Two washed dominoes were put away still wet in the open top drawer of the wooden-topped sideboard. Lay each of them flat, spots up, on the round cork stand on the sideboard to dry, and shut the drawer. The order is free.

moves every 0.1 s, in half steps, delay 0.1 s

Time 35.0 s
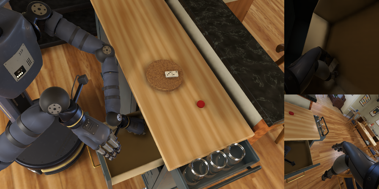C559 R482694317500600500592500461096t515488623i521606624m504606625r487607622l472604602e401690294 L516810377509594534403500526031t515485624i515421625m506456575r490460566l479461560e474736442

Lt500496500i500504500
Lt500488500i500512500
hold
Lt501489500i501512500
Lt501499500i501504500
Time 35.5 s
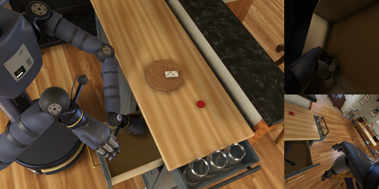C559 R482694317500600500592500461096t515488623i521606624m504606625r487607622l472604602e401690294 L516810377509594534403500526019t514476624i514428625m506456575r490460566l479461560e474736442

L497506501t501492498i502511497m500500498r500499498l500499498
Lt502485496i503518495m500500497r500500497l501500497
Lt502482495i503520494m500500497r500500497l501500497
Lt502481494m500500497r500500497l501500498
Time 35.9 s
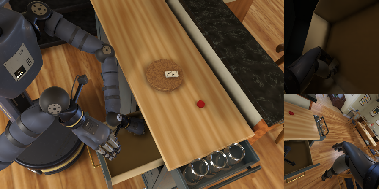C559 R482694317500600500592500461096t515488623i521606624m504606625r487607622l472604602e401690294 L516810377509594534403500526014t514473624i515432625m506456573r490460564l479461558e474736442

Li503519494m500500497r500500497l500500498
Lm500500497r500500497l500500498
Lm500500497r500500497l500500498
hold
L498502499m500500497r500499498l500499498
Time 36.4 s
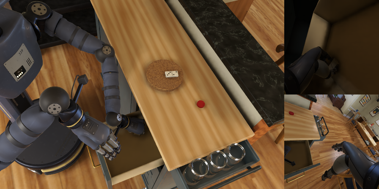C559 R482694317500600500592500461096t515488623i521606624m504606625r487607622l472604602e401690294 L516810377509594534403500526013t514473624i515433625m507456568r490460559l479461554e474736442

L496490494499498502500
L494472484498496504500t503482495m500500497r500499498l500499498
L490450468496494505500t502488497i502513497
L482438456492492508500t501493499i501508499m500499498r499499499l500499499e501470472
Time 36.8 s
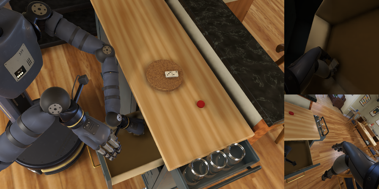C559 R482694317500600500592500461096t515488623i521606624m504606625r487607622l472604602e401690294 L515807374507594533403498524013t515473624i515433625m507456564r490459557l478459552e474735441

L479432452491490507500e500468468
L479430450491488507500t501492498r500499499e497468466
L479430457493490506500r500498499e496468472
L476426464494492504500e499466476
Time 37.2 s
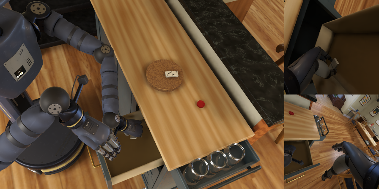C559 R482694317500600500592500461096t515488623i521606624m504606625r487607622l472604602e401690294 L510792363499596527401495516015t515474624i515433626m507455563r490458556l478459551e474729434

L475422477497494503500
L477418488499496502500
L480412502503498499500
L479406513505500498500t502489498i502511497
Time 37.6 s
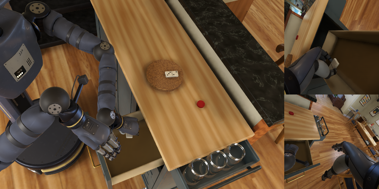C559 R482694317500600500592500461096t515488623i521606624m504606625r487607622l472604602e401690294 L505774359497597525401494512015t515474624i515433626m507455563r490457556l478459551e474721431

L486402529508502497500t501490498i501510498e515446517
L492404540510504496500t501488497i502511497e516440528
L505412552510504496500t501486496i502513496e517444537
L519420558510504496500t501484496i502515496e515434547
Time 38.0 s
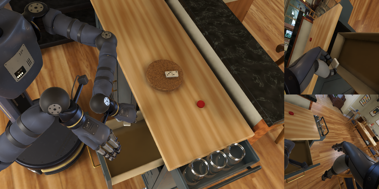C559 R482694317500600500592500461096t515488623i521606624m504606625r487607622l472604602e401690294 L503753366501595530401497514014t515474624i515433625m507455563r490457556l478459551e478710435

L536432560508504497500t502482495i503517495e514440556
L547444563505504498500t502485496i502515496e512460559
L561456567503504499500t502487497i502513497
L569466570502504501500t501492498i500508498
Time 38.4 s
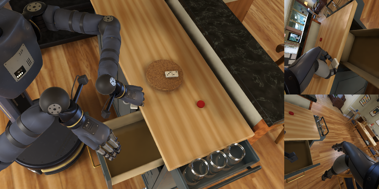C559 R482694317500600500592500461096t515488623i521606624m504606625r487607622l472604602e401690294 L511739380505594535402498517014t515473624i515433625m507455563r490457556l478459551e481698447

L571476575500504500500i501508498
L569484579
L561494582501504498500e502498572
L555502581501506498500t501489498i501510498e500500574
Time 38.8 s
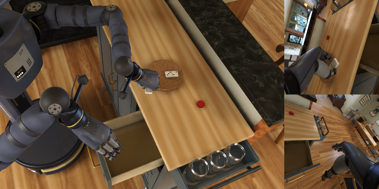C559 R482694317500600500592500461096t515488623i521606624m504606625r487607622l472604602e401690294 L527735396505594535402498520015t515474624i515433625m507455563r490457556l478459551e483697462

L546506571t501491498i501508498e497506564
L536510558501502498500e496510552
L524508540501502498500t501492498e496506535
L515504526
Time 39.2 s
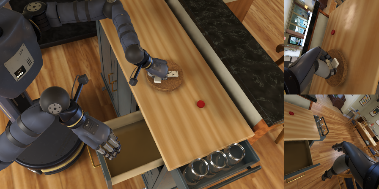C559 R482694317500600500592500461096t515488623i521606624m504606625r487607622l472604602e401690294 L536736411507593535403499523014t515473624i515432625m507455563r490457556l478459551e482698475

L510502513
hold
L500500500
hold
hold
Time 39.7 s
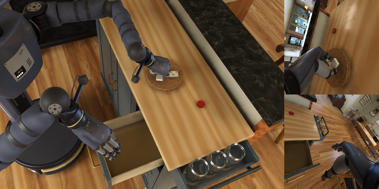C559 R482694317500600500592500461096t515488623i521606624m504606625r487607622l472604602e401690294 L538737413508593535403499523015t515474624i515433625m507455563r490457556l478459551e482698478

L499514502
L499526502
L500526500
L500518500t500494499i501506499
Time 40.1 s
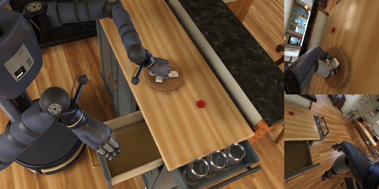C559 R482694317500600500592500461096t515488623i521606624m504606625r487607622l472604602e401690294 L538740414508593535403500523015t515474624i515433625m507455563r490457556l478459551e482700478

L500510500t500498500i500502500
Lt500501500i500499500
Lt500502500i500498500
L500500500t500503500i500497500
Lt500504500i500496500
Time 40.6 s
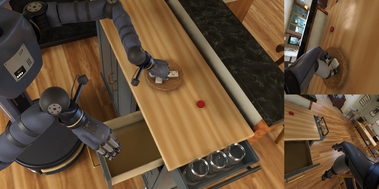C559 R482694317500600500592500461096t515488623i521606624m504606625r487607622l472604602e401690294 L538742413508593535403500523018t515476624i515431625m507455563r490457556l478459551e482701478

Lt500512500i500486500m500501505r500502504l500500503
Lt500515500i500480499m500501506r500501503l500501503
Li501482499m500500506r500502506l501502506
Li500494500m500500506r500501504
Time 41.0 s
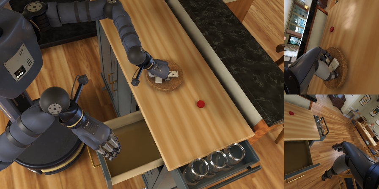C559 R482694317500600500592500461096t515488623i521606624m504606625r487607622l472604602e401690294 L538742413508593535403500523039t515489624i515414625m507456568r490458559l478459554e482701478

Li500502501m500500505r500500504l500500503
Li500505501r500500502l500500502
Li500503500r500500502
Lm500500501r500500502
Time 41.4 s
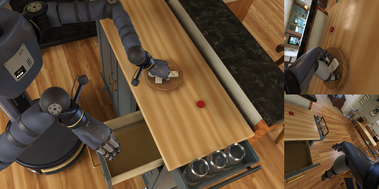C559 R482694317500600500592500461096t515488623i521606624m504606625r487607622l472604602e401690294 L538742413508593535403500523042t515493624i515414625m507456574r490459564l478461559e482701478

Lr500500502l501500501
Lr500501501
hold
L498498499
L495484496498502499500
L488470488496502498500
L467470469492502494500
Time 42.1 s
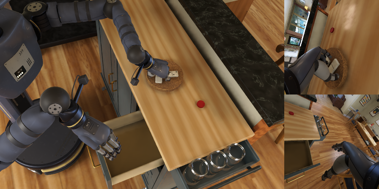C559 R482694317500600500592500461096t515488623i521606624m504606625r487607622l472604602e401690294 L538741413508594534403500523042t515493624i515414625m507456574r490460566l479461559e482700478

L445480449484502491500
L429494436480502490500e502502490
L423506429480504490500e503506482
L421514428480506490500e504510476
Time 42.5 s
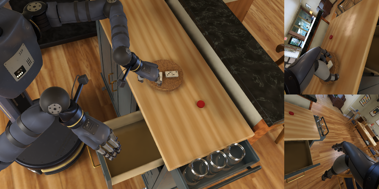C559 R482694317500600500592500462096t515488623i521606624m504606625r487607622l472604602e401690294 L525737401515596522404510525042t515493624i515414625m507456574r490460566l479461559e482700477

L423518431478506491500e503514471
L421518430478508491500
L419516430480508492500
L420512428479508493500
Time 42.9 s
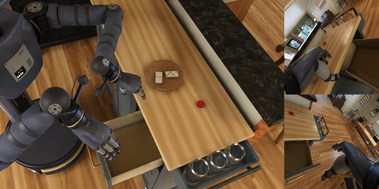C559 R482694317500600500592500461096t515488623i521606624m504606625r487607622l472604602e401690294 L508740385524597505406521528042t515493624i515414625m507456574r490460566l479461559e483703471

L419510430479510493500
L418508431479510493500e499516445
L416508431478510495500e494516441
L416508431478510495500e493520439
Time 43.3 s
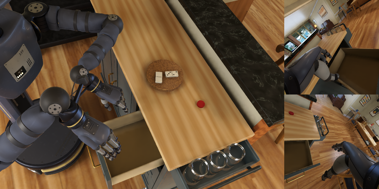C559 R482694317500600500592500461096t515488623i521606624m504606625r487607622l472604602e401690294 L490743368528595488410531530042t515493624i515414625m507456574r490460566l479461559e483707459

L416512431478510495500e487522432
L419516434480510496500e482530430
L421520435480508496500e479530431
L422534437478504495500e473536428
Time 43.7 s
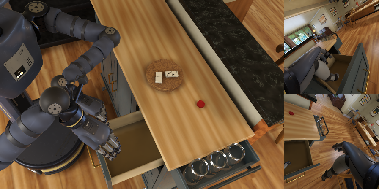C559 R482694317500600500592500462096t515488623i521606624m504606625r487607622l472604602e401690294 L474744354530591473413538531042t515493624i515414625m507456574r490460566l479461559e480712444

L425544441479500493500e464544425
L433558446482496492500e456566430
L442570452483492493500e444598442
L451582460486488492500e434620460
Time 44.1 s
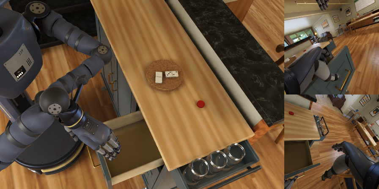C559 R482694317500600500592500461096t515488623i521606624m504606625r487607622l472604602e401690294 L458754341534585459415546525042t515493624i515414625m507456574r490460566l479461559e473723428

L463590469487486490500e425622473
L479598478489484489500e422616489
L497598486489482489500e424604505
L526568504492486492500e454578528
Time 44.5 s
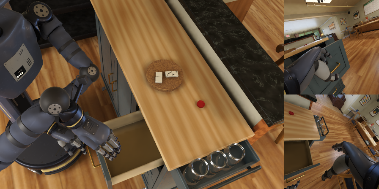C559 R482694317500600500592500461096t515488623i521606624m504606625r487607622l472604602e401690294 L450776333545577456416554509042t515493624i515414625m507456574r490460566l479461559e457749422

L552532520e488550549
L561510525e506530552
L555502523e511520546
L557500524
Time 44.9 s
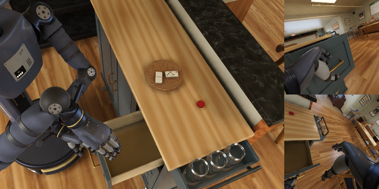C559 R482694317500600500592500462096t515488623i521606624m504606625r487607622l472604602e401690294 L460783336549575456417556504041t515493624i515416625m507456574r490460566l479461559e451761430

L570502529500498500500
L583500534i499496500
L592500538
L594500539i499495500e540478555
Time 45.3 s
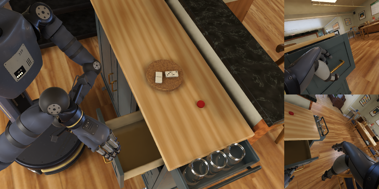C559 R482694317500600500592500461096t515488623i521606624m504606625r487607622l472604602e401690294 L473783342549575456417556504041t515493624i516417625m507456574r490460566l479461559e457762440

L592500538e539474553
L592500538e535474551
L594500539i498495499
L590498539
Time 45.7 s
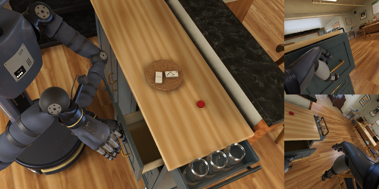C559 R482694317500600500592500461096t515488623i521606624m504606625r487607622l472604602e401690294 L495783351549575456417556504041t515492624i515416626m507456574r490460566l479461559e465757451

L584498537
L572498530i499495500e517478531
L559498525e516480524
L553498524i500497500e511484520
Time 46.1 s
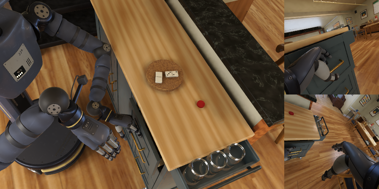C559 R482694317500600500592500461096t515488623i521606624m504606625r487607622l472604602e401690294 L511783357549575456417556504042t515492624i514414625m507456574r490460566l479461559e469753459

L550500525i500498500e509488519
L548500524e509488515
L543502522
R511500509 L534502518
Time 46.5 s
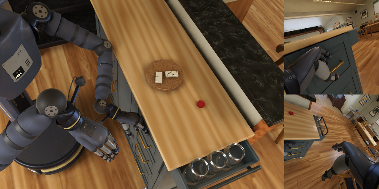C559 R481694316501600500592500461096t515488623i521606624m504606625r487607622l472604602e400690294 L518782359549575456418556504042t515493624i515414626m507456574r490460566l479461559e471750463

hold
R512502512 L517504516
Li500497499
L514504514
L497504507
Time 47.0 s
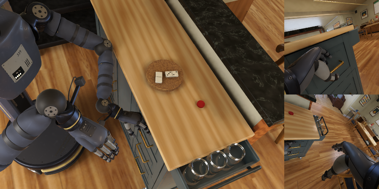C559 R481694316501600501592500462096t515488623i521606624m504606625r487607622l472604602e401690294 L520782360549575456418556504042t515493624i515414625m507456574r490460566l479461559e471750463

L477504497
L452510485i500500501
L511506505i500502501
R513502505 L509504504499500502500
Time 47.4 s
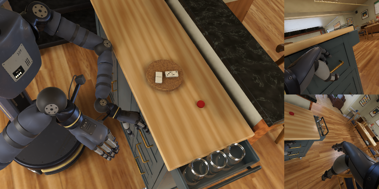C559 R481694317501600500592500462096t515488623i521606624m504606625r487607622l472604602e401690294 L518781360550575456418557503044t515493624i515412625m507456574r490460566l479461559e471750463

R512502507 L507504503i500502500
hold
R514504504
L507506503
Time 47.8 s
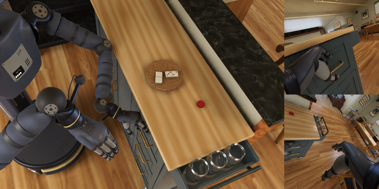C559 R480694317501600500592499461096t515488623i521606624m504606625r487607622l472604602e401690293 L518781360550575456418557503042t515493624i515414626m507456574r490460566l479461559e471750463

Le487520501
Le473540502
L510504502
hold
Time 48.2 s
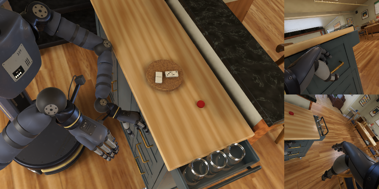C559 R481694317501600500592500461096t515488623i521606624m504606625r487607622l472604602e401690293 L518780360550575456418557503042t515493624i515414626m507456574r490460566l479461559e471751463

hold
L510506502500500500500
hold
L507506494499498502500
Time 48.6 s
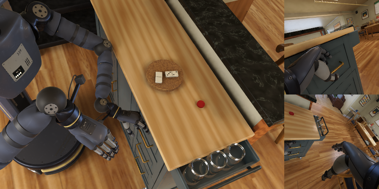C559 R481694317501600500592499461096t515488623i521606624m504606625r487607622l472604602e401690294 L518780360550575456418557503042t515493624i515414626m507456574r490460566l479461559e471751463

L492502456499490502500
L508506501499500502500
hold
L508506501
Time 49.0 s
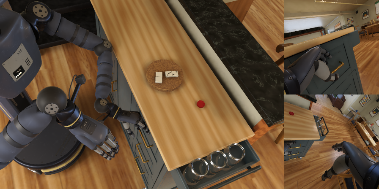C559 R481694317501600500592500461096t515488623i521606624m504606625r487607622l472604602e401690294 L519780360550575456418557503042t515493624i515414626m507456574r490460566l479461559e470751462

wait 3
R513502501 L508508501
R513494501e500488500 Le496494498
R512484503e500478500 Le494486498
R509476504e500472500 Le493480497
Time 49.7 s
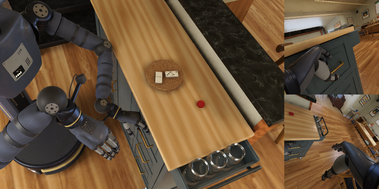C559 R482692317500600500592500461096t515488623i521606624m504606625r487607622l472604602e401689294 L519781360550575456418556503042t515493624i515414626m507456574r490460566l479461559e470750462

R502472501e500470500 Le491480496
R496470498e500472500 Le491482496
R496478498e498478499 L498500499i500499500
R500490500
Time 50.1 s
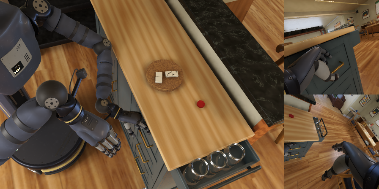C559 R482686317500600500592500462096t515488623i521606624m504606625r487607622l472604602e401683293 L519781360550575456418557503042t515493624i515415626m507456574r490460566l479461559e469746461

hold
R502500501 L500500500
hold
hold
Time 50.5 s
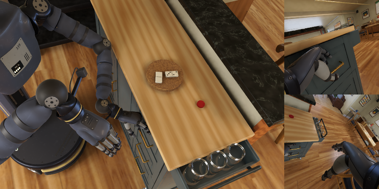C559 R482686317500600500592500462096t515488623i521606624m504606625r487607622l472604602e401681294 L520781360550575456417556503042t515493624i515414626m507456574r490460566l479461559e468746461

hold
L504500502
L510500502
L512500503
L511500505
